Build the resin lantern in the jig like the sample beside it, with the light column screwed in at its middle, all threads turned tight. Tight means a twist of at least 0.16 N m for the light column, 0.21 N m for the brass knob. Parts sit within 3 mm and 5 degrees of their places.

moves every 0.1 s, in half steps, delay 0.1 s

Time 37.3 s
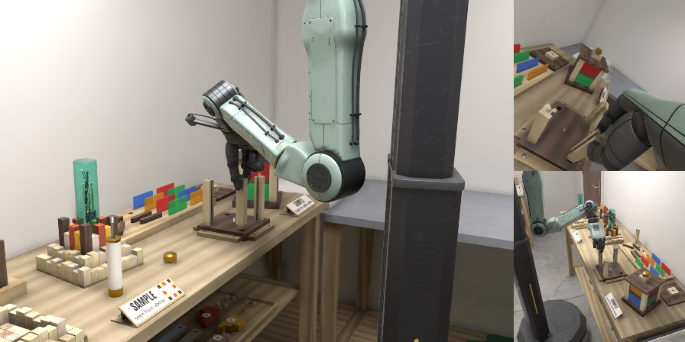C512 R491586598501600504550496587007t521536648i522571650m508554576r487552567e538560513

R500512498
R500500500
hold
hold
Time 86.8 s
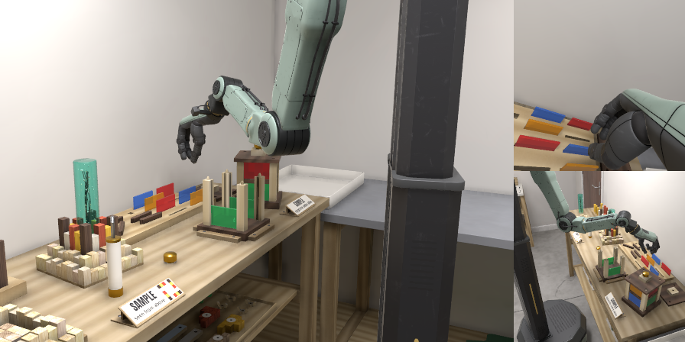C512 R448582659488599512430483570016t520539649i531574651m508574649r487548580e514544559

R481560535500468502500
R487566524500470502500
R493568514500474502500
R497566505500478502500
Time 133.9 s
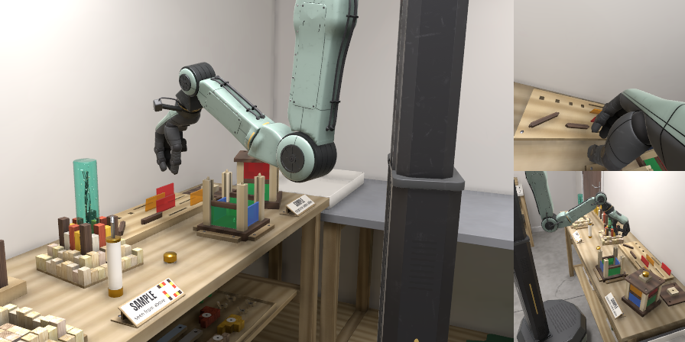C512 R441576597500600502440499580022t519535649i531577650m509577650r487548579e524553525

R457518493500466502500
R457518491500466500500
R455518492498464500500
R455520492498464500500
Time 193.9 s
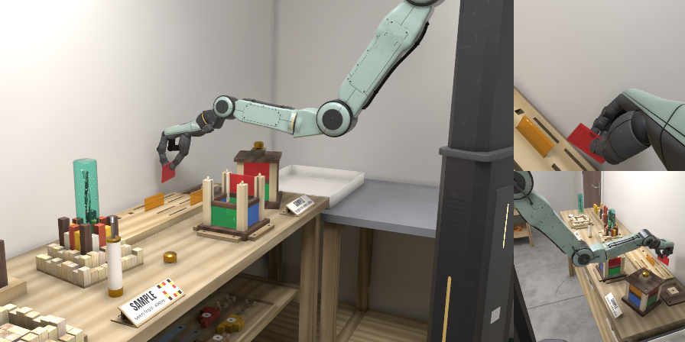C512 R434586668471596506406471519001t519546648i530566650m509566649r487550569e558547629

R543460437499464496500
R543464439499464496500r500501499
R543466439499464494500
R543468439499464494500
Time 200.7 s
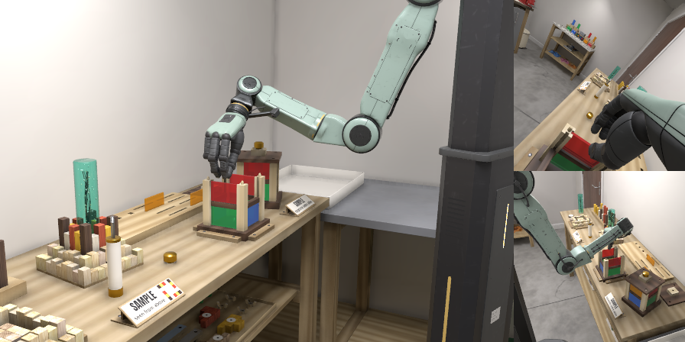C512 R479576604491598484452481415015t519539648i530573650m509574649r487549579e572555619

R484446538500534500500
R479468554500534500500
R475490563500536500500
R473508564500536500500
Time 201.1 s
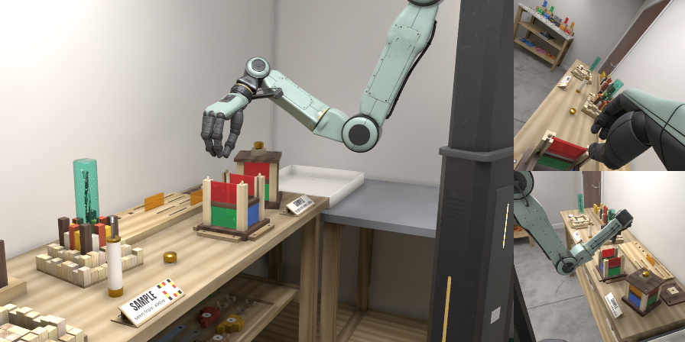C512 R475566614487598486431481430015t519539648i530573650m509574649r487549579e572555621

R477518561500536500500
R478520558502536500500
R478522558502536500500
R478522556502538500500
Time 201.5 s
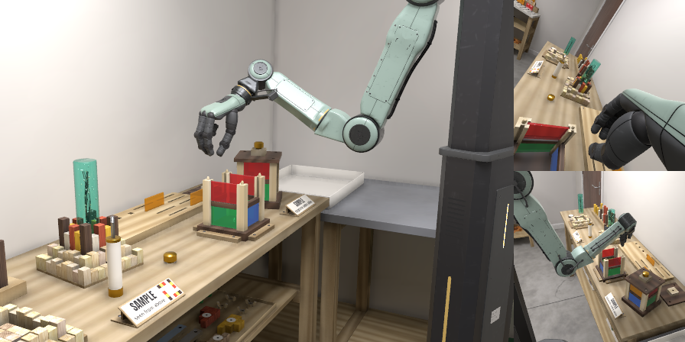C512 R469570628485598490414482452015t519539648i530573650m509574649r487549579e574555622

R478522556502538502500
R478520556502536502500
R478520556502536500500
R476522557502536500500
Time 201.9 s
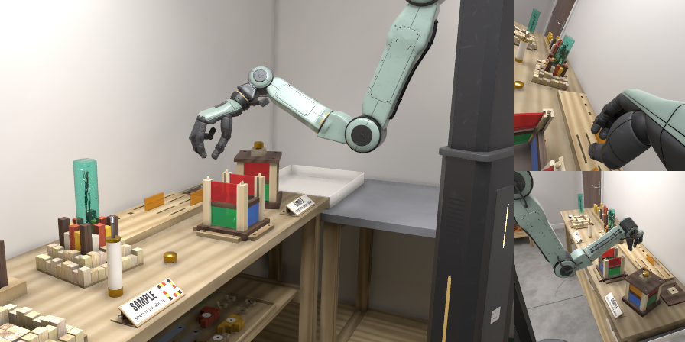C512 R464574641483598495404482478015t519539648i530573650m509574649r487549579e575556622

R476524557502536502500
R476526557502538502500
R478532554502538500500
R479542550502536500500
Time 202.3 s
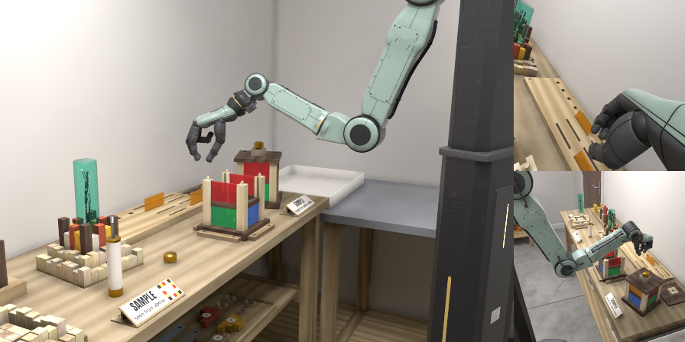C512 R459580654482598500402482506015t519539648i530573650m509574649r487549579e573555623

R481556543502536502500
R485568534502536502500
R491578523502536500500
R494580512502532500500
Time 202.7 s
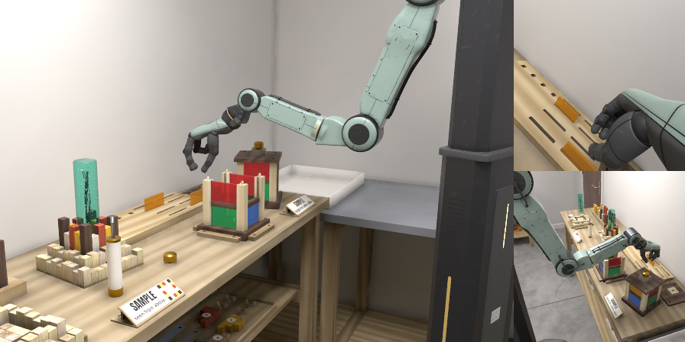C512 R455592663483598505407483533015t519539648i530573650m509574649r487549579e573555622

R498568502502518500500
R500552500502506500500
R502540500
R502530498
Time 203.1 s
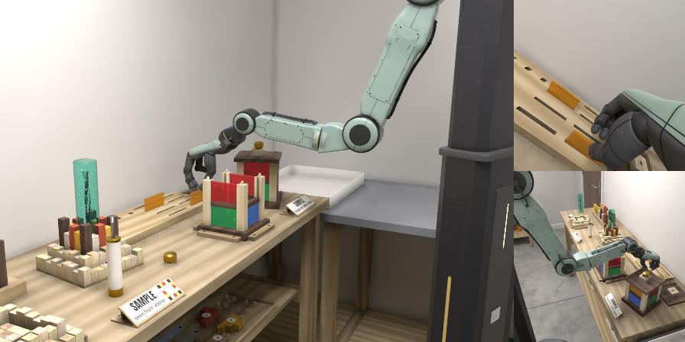C512 R455606665485599508412483544015t519539648i530573650m509574649r487549579e573555621

R500516498
hold
R500500500
hold
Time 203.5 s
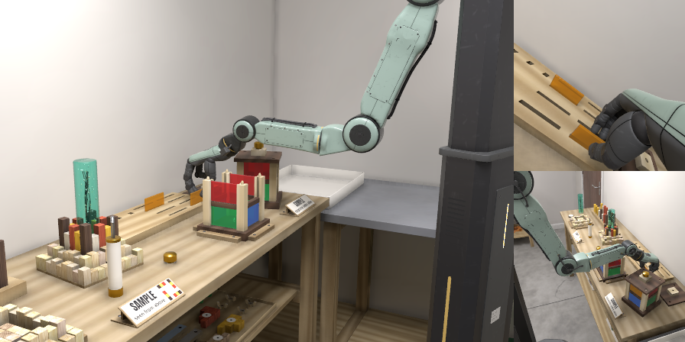C512 R455609664484598508412483544015t519539648i530573650m509574649r487549579e573555620

Rt500501500i500498500m499499500
Rt500504500i500495500m499496500
hold
Rt500504500i500495500m500496500
Rt500504500i500495500m500496500
Rt500504500i500495500m500496500
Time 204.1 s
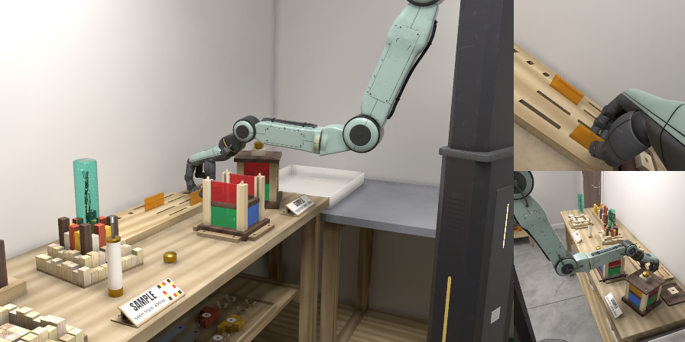C512 R455609664484598508412483544006t519543648i530568650m508569649r487549579e573555620

Rt500499500i500498500m500496500
Ri500500499m500498500
Rt501508498i499496499m500498499r500500499
Rt502516496i499493498m500497498r500500496
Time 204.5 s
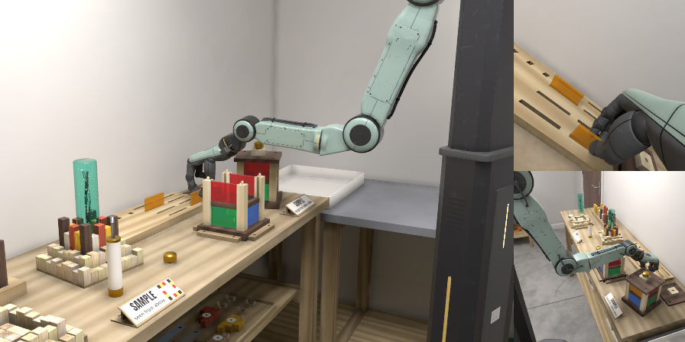C512 R455609664484598508412483544004t519542649i531566650m508566650r487549579e573555620

R500498500t502520493i498490496m500494496
R500482500t502518494i498490496r500500496
R500462500i498489496m499492497r500500497
R502442498m499492497r500500497
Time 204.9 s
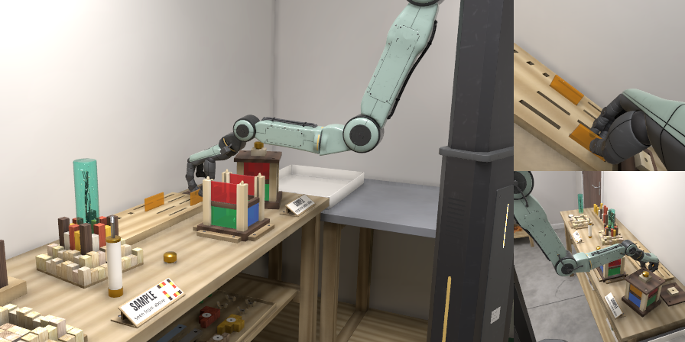C512 R455606664484598508412483544001t519546648i531565650m509566649r487549575e573555620

R503426495r500501497
R509412488
R517402478500500498500r500501497
R528408461
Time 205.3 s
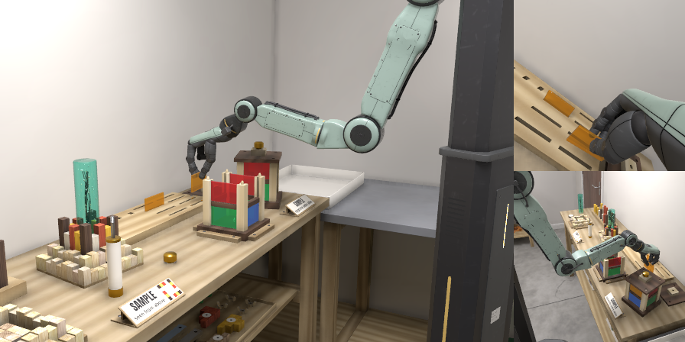C512 R456589662484598508412482544001t519545649i531564650m508566650r487550571e573556620

R539420446r500501497
R550438433499498496500
R558454423
R561464418r500501499
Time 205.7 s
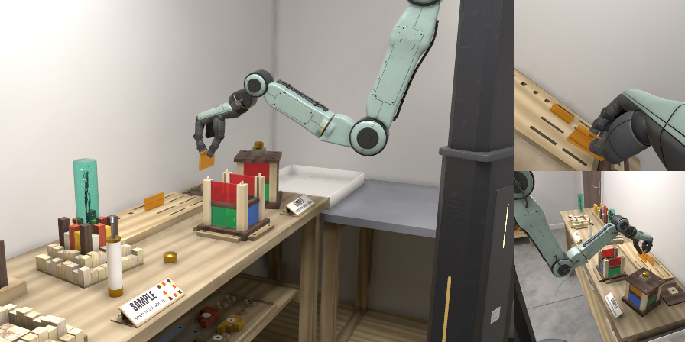C512 R466572649485599508411483543001t519545649i531564650m508566650r487551568e580558615

R561466416
R561466416497498497500
R561466416
R561468416
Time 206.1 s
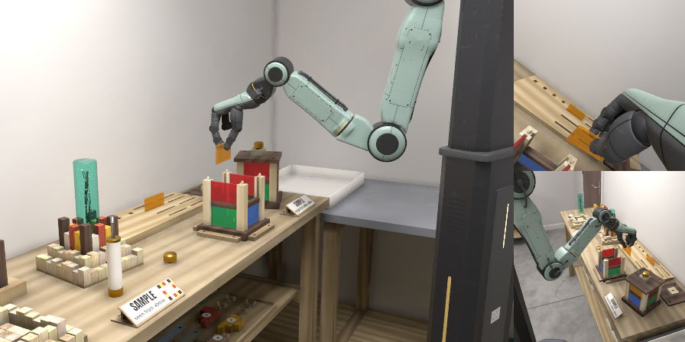C512 R480564631486599507411484542001t519545649i531564650m508566650r487552567e589560610

R559472419
R556486424499498496500
R548506434
R533534456
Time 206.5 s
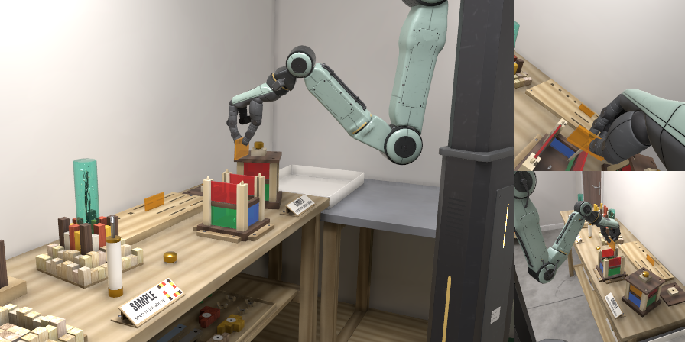C512 R493560614486599507410485542001t519545649i531564650m508566650r487552567e598561608

R519552475
R508550488
R502536498498500498500
R500520500
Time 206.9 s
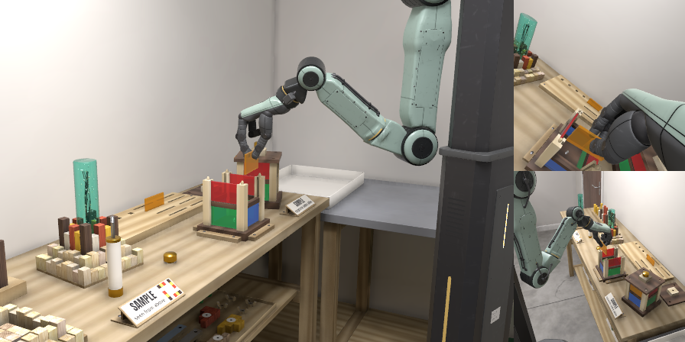C512 R496569609488599507410486542001t519545649i531564650m508566650r487552567e606561609

hold
hold
hold
hold
R500500500500502500500
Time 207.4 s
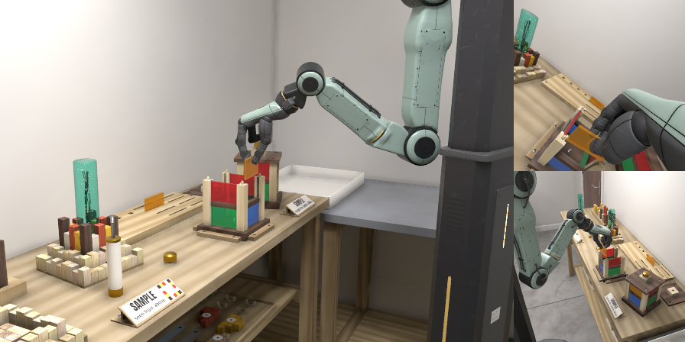C512 R496571609488599506410486542001t519545649i531564650m508566650r487552567e606561609

R500502502500504500500
R500502502500504500500
R500502500500504500500
R500502500500504500500t503518494
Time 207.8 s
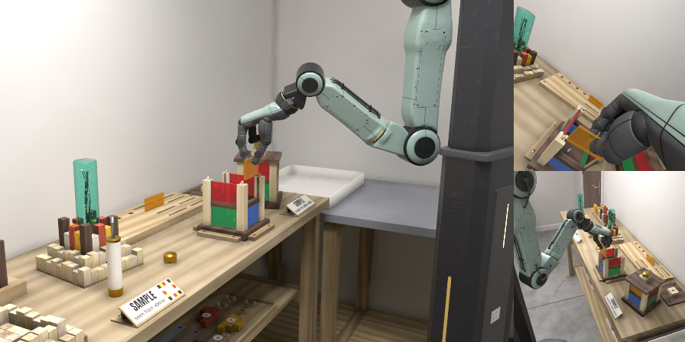C512 R496571609488599506412486545001t519545649i531564650m508566650r487552567e606561609

R500502502500504500500
R500502502498504500500
R500502500498504498500
R500502500500504498500
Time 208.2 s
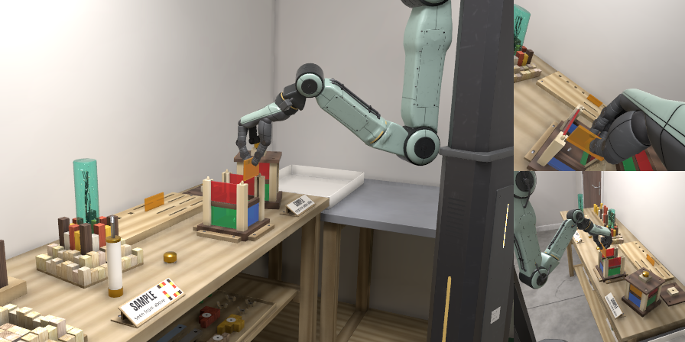C512 R497572609489599506413487548001t519545649i531564650m508566650r487552567e605561609

R500502500500504500500
R500506500
R500510500
R500512500
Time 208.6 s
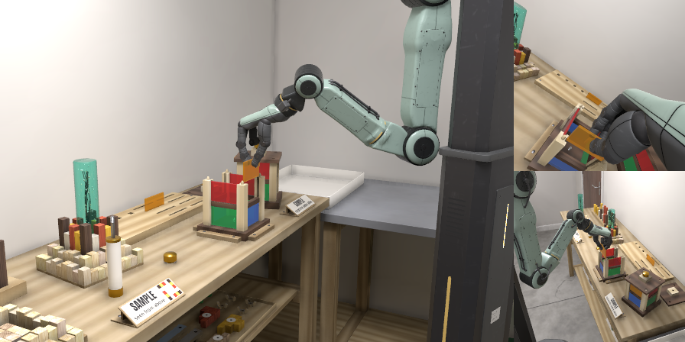C512 R496573609489599506414487549001t519545649i531564650m508566650r487552567e606561609

R500510500
R500506500
hold
hold
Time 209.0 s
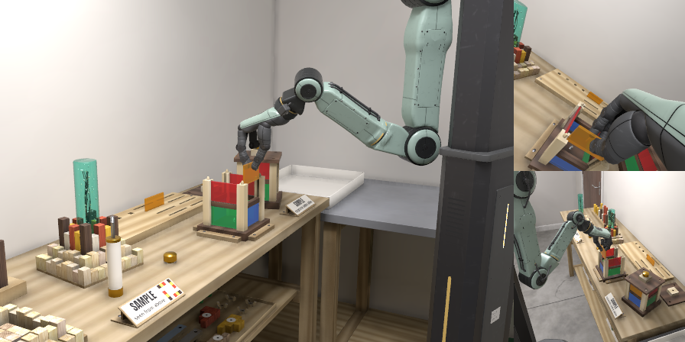C512 R496575609489599506414487549001t519545649i531564650m508566650r487552567e606561609

R502518500
R500538500
R500546500
R500546502
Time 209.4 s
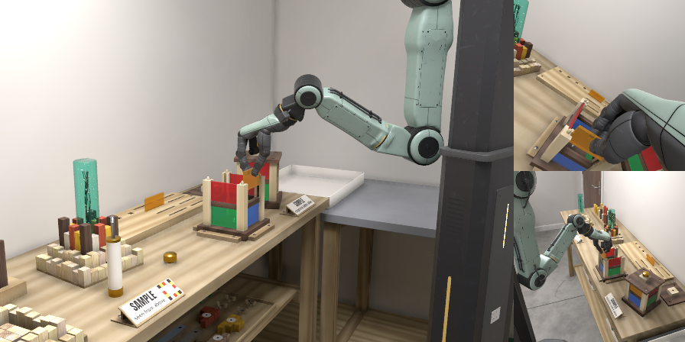C512 R496582609489599506414488549001t519545649i531564650m508566650r487552567e609561609

R500536500
R500524500
R502512500
hold
